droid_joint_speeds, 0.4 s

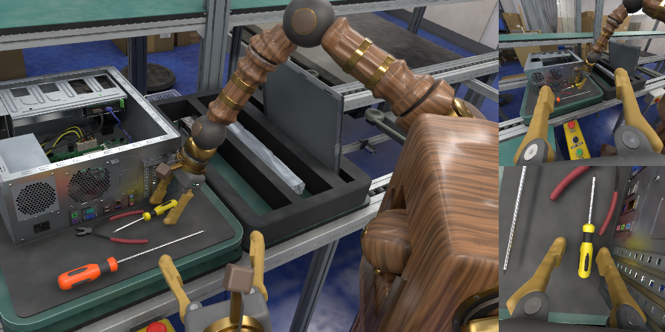R joints 119 16 8 94 37 -8 83, 555 -233 81, 35 25 -90, 72 -68 9, 53. L joints 141 69 25 140 73 -19 28, 377 117 354, 40 -92 -7, -88 -40 26, 100. Torso joints 376. Camera 316 506 788, 7 -80 -59, -97 -19 13

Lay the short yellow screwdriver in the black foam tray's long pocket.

[0.00, 0.00, -0.01, -0.01, 0.00, -0.02, 0.00, 1.00, 0.00, 0.00, 0.00, 0.00, 0.00, 0.00, 0.00, 0.00, 0.000]
